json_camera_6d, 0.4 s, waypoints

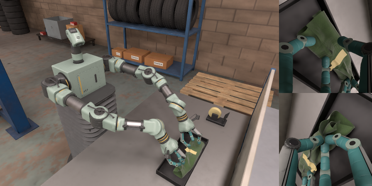R 213 358 922, 58 80 15, -58 28 76, 1, tips 0 -12 143, 8 2 143, -5 1 145. L 308 282 1030, 42 89 17, 69 -19 -70, 48, tips 0 35 146, 28 -14 146, -26 -15 146. Base. Camera 854, -1 -84 -54
{"right": {"position": [0.213, 0.358, 0.922], "rotation": [-0.572, 0.526, -0.630, -0.583, 0.280, 0.763], "gripper": 0.001, "thumb": [0.000, -0.012, 0.143], "index": [0.008, 0.002, 0.143], "middle": [-0.005, 0.001, 0.145]}, "left": {"position": [0.308, 0.282, 1.030], "rotation": [0.592, -0.414, 0.692, 0.687, -0.190, -0.702], "gripper": 0.048, "thumb": [0.000, 0.035, 0.146], "index": [0.028, -0.014, 0.146], "middle": [-0.026, -0.015, 0.146]}, "base": [0.000, 0.000, 0.000]}

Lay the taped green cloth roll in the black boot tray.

{"right": {"position": [0.212, 0.361, 0.926], "rotation": [-0.572, 0.527, -0.629, -0.586, 0.273, 0.763], "gripper": 0.031, "thumb": [0.000, 0.011, 0.129], "index": [-0.022, -0.013, 0.116], "middle": [0.030, -0.017, 0.111]}, "left": {"position": [0.303, 0.276, 1.020], "rotation": [0.563, -0.406, 0.720, 0.709, -0.211, -0.673], "gripper": 0.057, "thumb": [0.000, 0.036, 0.147], "index": [0.032, -0.018, 0.147], "middle": [-0.031, -0.018, 0.146]}, "base": [0.000, 0.000, 0.000]}
